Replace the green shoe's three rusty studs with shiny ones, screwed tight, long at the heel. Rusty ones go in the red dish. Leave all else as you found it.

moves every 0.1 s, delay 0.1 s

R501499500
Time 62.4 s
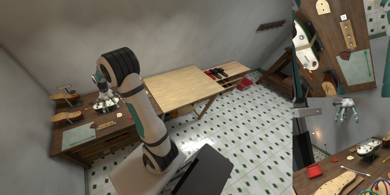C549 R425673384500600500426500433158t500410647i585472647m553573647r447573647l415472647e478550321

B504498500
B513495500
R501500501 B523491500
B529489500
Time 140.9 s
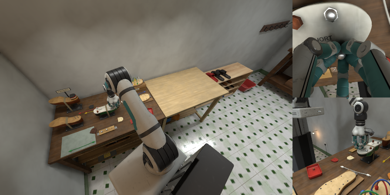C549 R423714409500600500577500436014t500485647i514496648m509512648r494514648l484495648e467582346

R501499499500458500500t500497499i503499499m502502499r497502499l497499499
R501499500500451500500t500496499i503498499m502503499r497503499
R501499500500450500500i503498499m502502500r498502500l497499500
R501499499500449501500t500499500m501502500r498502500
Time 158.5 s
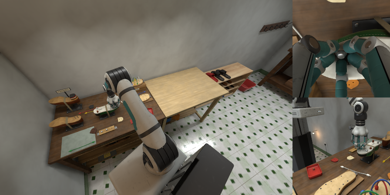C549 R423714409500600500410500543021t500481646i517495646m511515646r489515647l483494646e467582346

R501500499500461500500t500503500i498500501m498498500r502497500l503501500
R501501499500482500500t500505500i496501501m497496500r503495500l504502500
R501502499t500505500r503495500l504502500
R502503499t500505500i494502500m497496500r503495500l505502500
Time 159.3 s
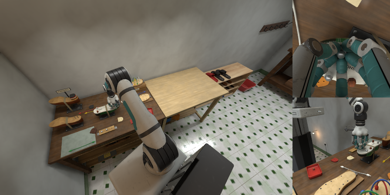C549 R423714409499600500405500531012t500486646i515491648m509510647r493512647l486496647e466583347

R501503499500553500500i483515488r507485491
R501503499500553500500i486520488l515502492
R501503499500553500500t500509495i488524488r504484491l514501492
R500503499500553500500t500510495i488525489r503483492l512500494
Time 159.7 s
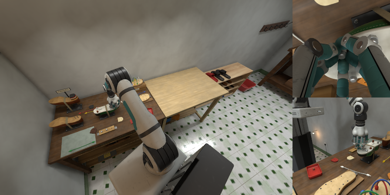C549 R423714409500600500454500589011t500487646i511483647m511510646r496513646l489496645e466583347

R499503500500553501500r501482491l509499495
R498503501500553501500i487519491m486488491r508487492l509504495
R500504500500553500500t500504498i491504495m491494496r507495496l505503498
R500504501500553500500t500502498i494502496m493497497r506496496l503501498
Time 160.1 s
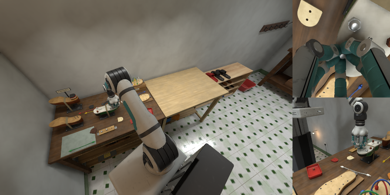C549 R423714409500600500529500596009t500489645i510492646m512508646r493510646l490497644e466583347

R500505501500553500500t500502499i496504498r504493496l504499498
R501505500500553500500m493499498l506497498
R501505500500553500500i495504497m495501499r501492496l506496498
R500505500500553500500i494506496l507494498
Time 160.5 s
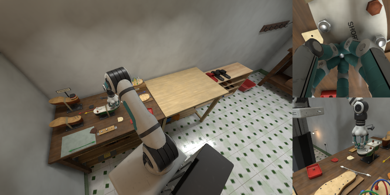C549 R423713409500600500589500546008t500488645i511492646m510507645r496511645l489501644e466583347

R500506499500553500500m496502500r498492497l507493498
R501506499500552500500l509494497
R501506500500552500500t500504498i493506496m495497497r496493499l510494496
R500506500500552500500t500505497i492506495m494495496l512493495
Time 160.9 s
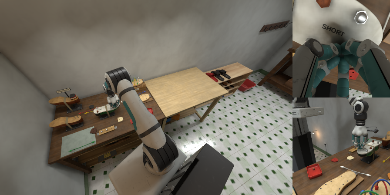C549 R423713409500600499596500471007t500488645i511494646m509508645r497510644l489501644e466583347

R501506500501537500500i491505495l511492496
R501506500501517500500t500504498i493505496m494497497r500493497l506497498
R501507500500505500500
Rt500505498i493505495m493496496r502492497l507499497
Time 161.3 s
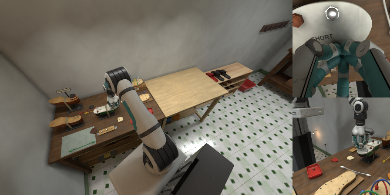C549 R423713409500600500575500433007t500488645i510494646m509507645r497510644l490500644e466583347

R501507500i492505495m493495496r502492496
R501506500t500502499i496502498m497498499r501496499l503499499
R501505500t500499500i500499500m500501500r499500500l499500500
R501504500500500500500
R501502500500499500500t500499500i501499500m501501500r499501500l499499500
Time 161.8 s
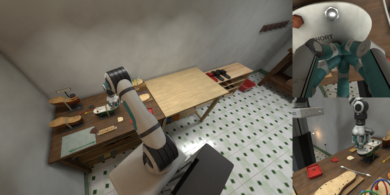C549 R423713409500600500575500434009t500487646i512494646m510508645r497511644l489501644e466583347

R501502499500484501500t500499499r499501500l499499500
R502501499500464501500t500498499i501499499m501502499r498502500l498498500
R502501500501453500500t500498500i502499500m501502500r498503501l497498501
R502501500501449500500r498503501l497499500
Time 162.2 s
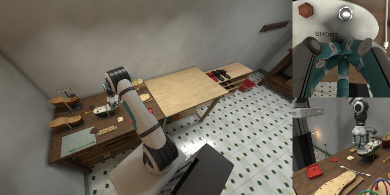C549 R423713409500600500597500474013t500485645i513493646m511510645r495513644l487499644e467582346

R502500499500449500500i501500500l497500500
R501500499500449500500r499500500l498500500
R501499499500449500500r500499500l500500501
R501499500500449500500t500499500i501500500m500501500r500499500
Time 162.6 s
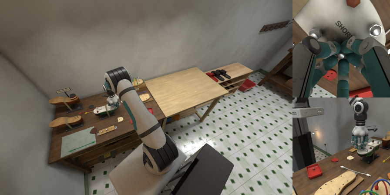C549 R423714408500600500587500550015t500484646i514493646m512510645r494514645l485499644e467582346

R501499500500457501500i502500500r499500500l500499501
R501499500500477501500m499502501r498500501l499498501
R501499500500494500500t500501501i499503501m497501502r497499502l501497502
R501501500t500503501i498503501m496499501r499497502l503498501
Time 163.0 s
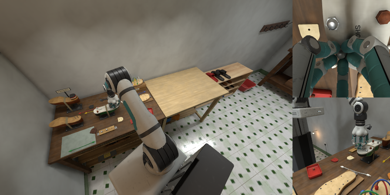C549 R423714409500600500560500580016t500484646i515493646m511512646r492514646l484497646e467582346

R501502499t500504501i497503501m496497501r501496501l504499501
R501503499500501500500t500499500i495502500m496496500r502495500l500499500
R501504499500509500500i494502499m499499499r500499499
R501504499499529500500t500506497i495502496m497495496r503495496l508502496
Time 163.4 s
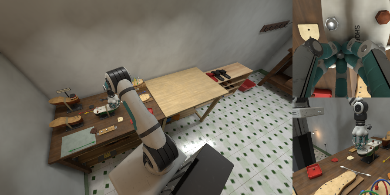C549 R423714409500600500565500576013t500484647i512495648m508510647r492511647l484496647e466583347

R501504498499545500500t500511496i489504493m493491493r507490493l514504493
R502504498500551500500t500514493i485506489m489486489r510484489l520505488
R501503498500552500500i485508490l522502488
R501503499500552500500m485489489r505482490l523497488
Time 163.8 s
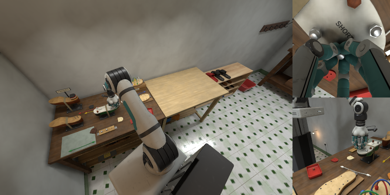C549 R423714409500600500599500515011t500487646i510492646m512506646r498514646l484504647e466583347

R501503500500553500500i487512491m482492490r501481491l522491489
R502503499500553500500i489514490m481494490l523485489
R501503498500550500500i489515490m481496491r499481491l524481489
R500503498500533500500t501511494i489512491m486497494r497484494l517485493
